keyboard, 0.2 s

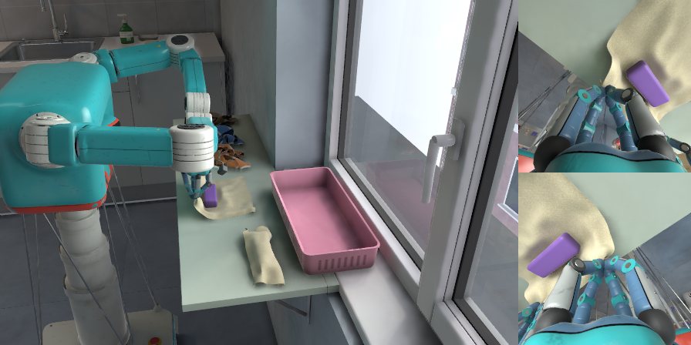R -192 695 1182, -11 99 -3, -95 -12 -28, 0, tips 0 -8 122, 8 0 122, 0 4 126, -6 0 125. L -215 690 1339, -13 99 -2, 98 13 17, 1, tips 0 8 125, 5 0 124, 0 -6 125, -8 0 124. Base. Camera 768, 0 47 88, 100 1 0

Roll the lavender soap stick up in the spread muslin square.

R> d11 r2 w2 j2 L> d13 r2 w2 j2 x1
